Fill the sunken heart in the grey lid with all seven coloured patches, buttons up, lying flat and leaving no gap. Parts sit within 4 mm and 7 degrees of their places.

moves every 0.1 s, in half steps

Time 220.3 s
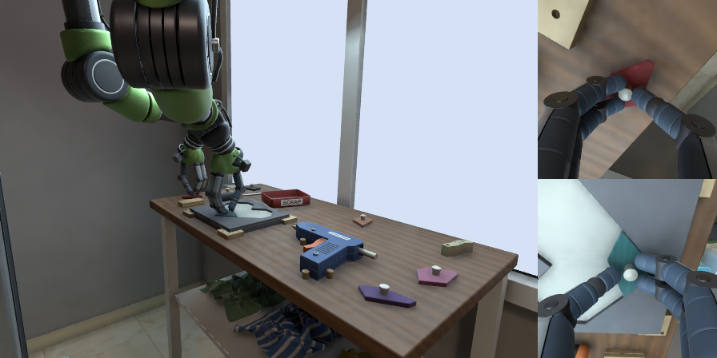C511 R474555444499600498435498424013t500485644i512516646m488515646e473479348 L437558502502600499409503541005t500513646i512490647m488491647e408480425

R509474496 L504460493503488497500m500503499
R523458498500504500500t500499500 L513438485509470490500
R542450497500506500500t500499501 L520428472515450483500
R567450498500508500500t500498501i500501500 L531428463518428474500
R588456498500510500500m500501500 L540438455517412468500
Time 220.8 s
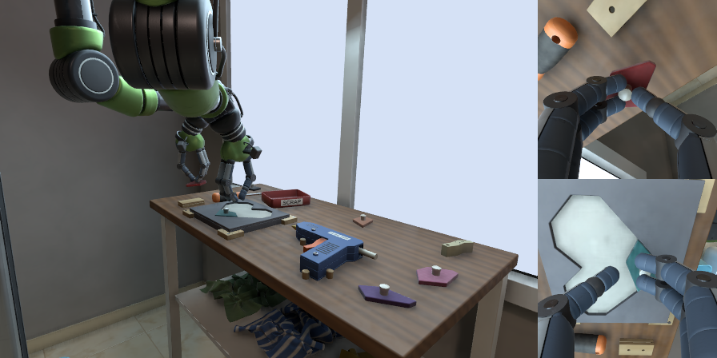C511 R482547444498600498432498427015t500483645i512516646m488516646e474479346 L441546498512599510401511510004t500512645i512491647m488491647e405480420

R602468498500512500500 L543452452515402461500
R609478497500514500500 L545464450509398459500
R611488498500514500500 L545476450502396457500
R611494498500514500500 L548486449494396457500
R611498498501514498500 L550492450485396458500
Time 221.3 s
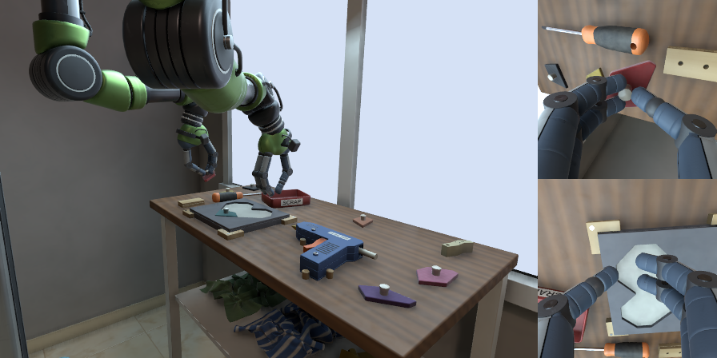C511 R505543444497600498425497434016t500483645i512516646m488516646e477479349 L452539489525592530428539443004t500512645i512491647m488491647e400480413

R611500496501514498500 L550496450477396462500
R613498499501514498500 L552498450470396467500
R611500496501514498500 L552500450464396471500
R613498499501514498500 L553500451460396478500
R611498496500514500500 L553500453459396484500
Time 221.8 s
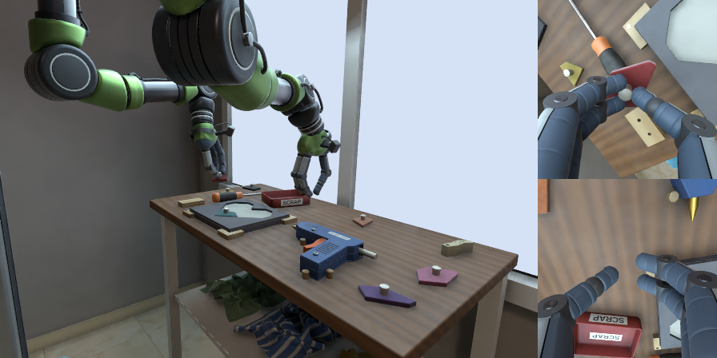C511 R530543445497600499419497442016t500483645i512516646m488516646e483477355 L463539479521593529498530405004t500512645i512491647m488491647e398480411

R611498498500514500500 L553500453457396492500
R611502498501512498500 L552506455457396496500
R609508497501512498500 L550514454460396503500
R605514496501512498500 L549526458462400508500
R590520496500512500500 L542538462468412512500
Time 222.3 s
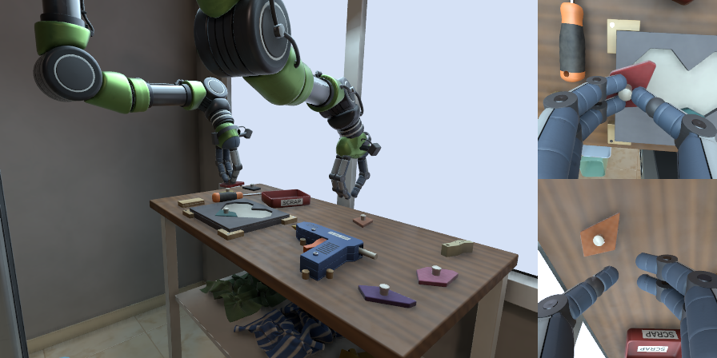C511 R553545445497600499414497450016t500483645i512516646m488516646e493473364 L474542470505599511566505425004t500512645i512491647m488491647e400480414

R571524497500510500500 L534548468476428512500
R546526498 L521548477485452508500
R528522497501504498500 L512542487493472504500
R511514497 L504528493496486501500
R503506497
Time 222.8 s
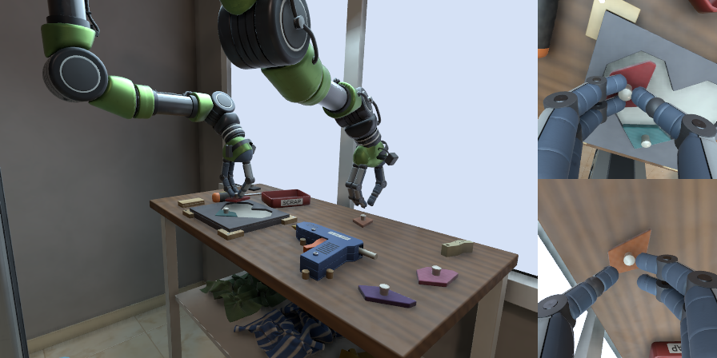C511 R561550445497600499412497453016t500483645i512516646m488516646e500469369 L478551466498600501585502447004t500512645i512491647m488491647e402480416

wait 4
R498498499
hold
R498498499
R500498500
hold
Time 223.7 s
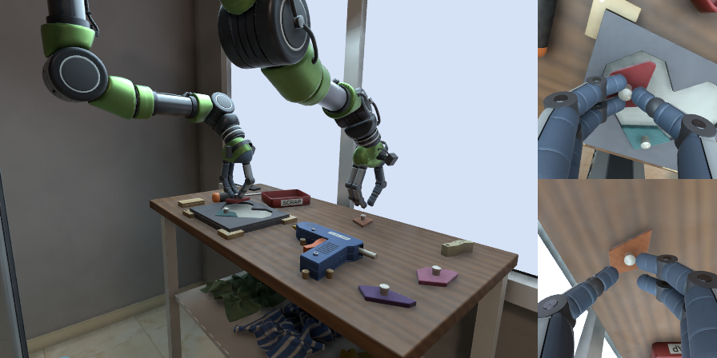C511 R562550445498600499412497453016t500483645i512516646m488516646e500469370 L478551466498600501585502447004t500512645i512491647m488491647e402480416

hold
hold
R496512499 L499502498501494502500
R496526499 L499504498501488504500
R496538499 L499504498501488504500
R496538499 L499506498
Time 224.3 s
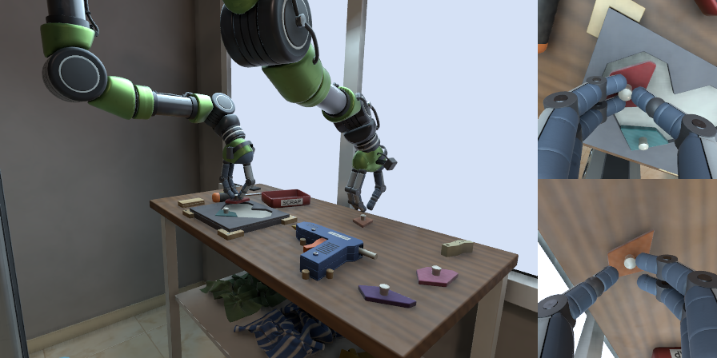C511 R561554446497600499412497453016t500483645i512516646m488516646e501468371 L478552466496600501587504452004t500512645i512491647m488491647e401480416

R497532497 L498508499
R499520498 L498512499
R499510498 L498512501
L496510505
L498506508
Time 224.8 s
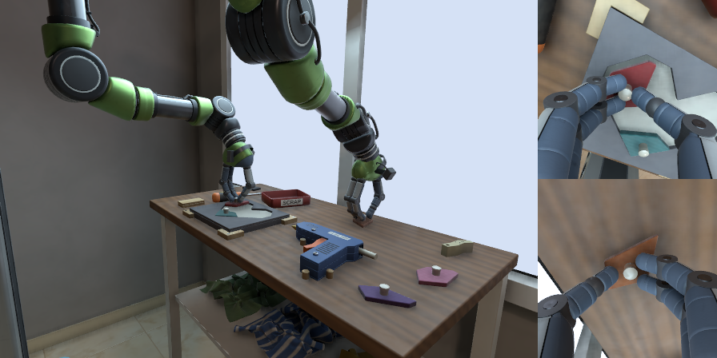C511 R561558445497600499412497453016t500483645i512516646m488516646e502467373 L477554466496600501588504452004t500512645i512491647m488491647e402480416

L498506506
hold
hold
L498500499
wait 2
Rt500505500i500496500m500496500 Lt500498500i500502500m500501500
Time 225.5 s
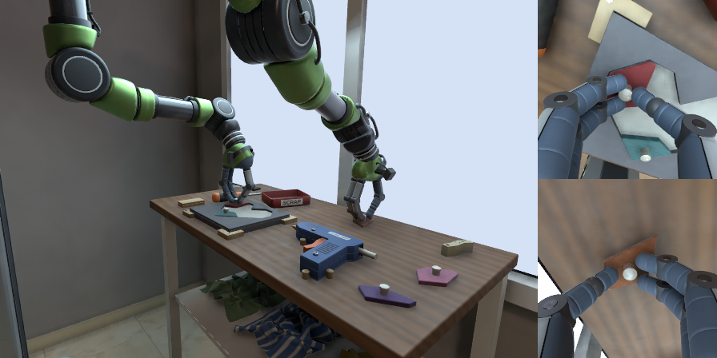C511 R561559445498600499412497453016t500483645i512516646m488516646e502467373 L477555467496600501588504452004t500512645i512491647m488492647e402480417

Lt500499500i500500501m500499500
Rt500505500i500496500m500496500 Lt500502500i500498500m500498500
Rt500505500i500496500m500495500 L498500499t500503500i500497500m500497500
Rt500505500i500496500 Lt500504500i500496499m500496500
Rt500500499i500495500m500498500 Lt500504500i500496500m500496500
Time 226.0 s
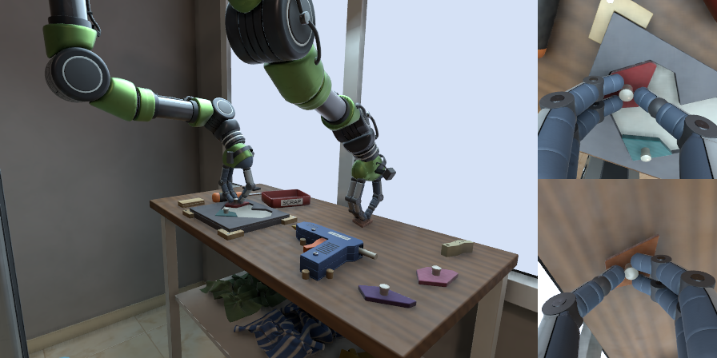C511 R561558446498600499412497453005t500489646i512512647m488511647e502467373 L477555467496600501588504452011t500515645i512487647m488488647e402480417

Rt500503498i500498499m500498499 Lt500504500
hold
R498490499500498500500t500505499m500498499 L500494500t500503500
R494472500i500498499 L498484501
R475452501500494500500 L495470511500502500500t500501500i500498500m500498500
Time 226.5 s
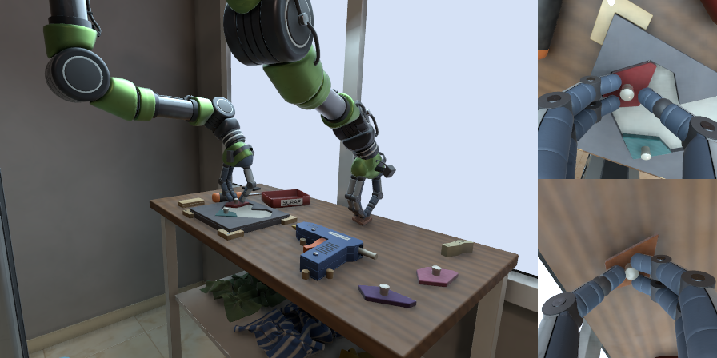C511 R561556446498600499412497453004t500490645i512512646m488511647e501467372 L477554468496600501588504452017t500519645i512485647m488486647e402480417

R449434504500486500500 L492456523500506500500t500498501
R412430508500476500500 L488450542500510500500m500498500
R380438514500466500500 L483452562500514500500
R356456517500460500500 L480460578500516500500
R345474519500456500500 L477470587500518500500
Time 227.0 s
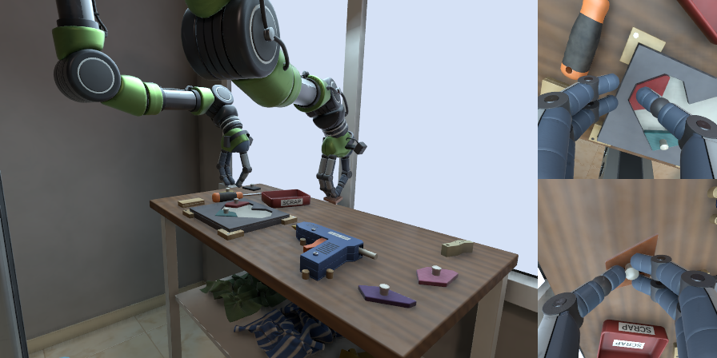C511 R539544448499600499424498435004t500490645i512512646m488511647e489474362 L474545479496600501583504445016t500517646i512484647m488484647e406480420

R341488519500456500500 L476480591500518500500
R339496519499456502500 L476490593500518500500
R337498518499454502500 L476496591501520498500
R337498518499454502500 L476500591501520498500
R339502519499454502500 L474506590501520498500
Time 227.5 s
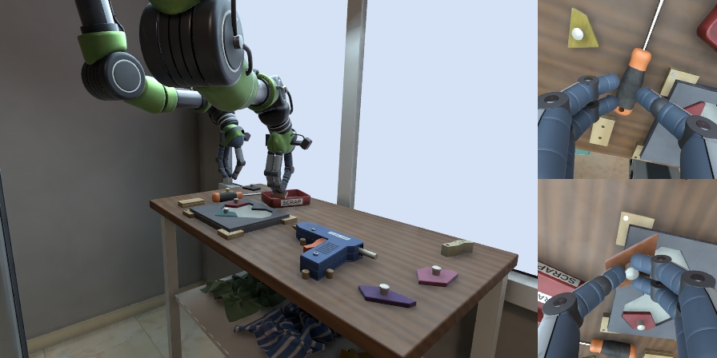C511 R504543452499600498449498414004t500490645i512512646m488511647e479478354 L469543499498600502575503434016t500517646i512484647m488484647e413478434

R341510519499456502500 L475512589500518500500
R356520517501460502500 L478518579500516500500
R378530513501466502500 L483522566502514501500
R410536508501476502500 L486524548502510501500
R445538505499484502500 L492522529502506501500
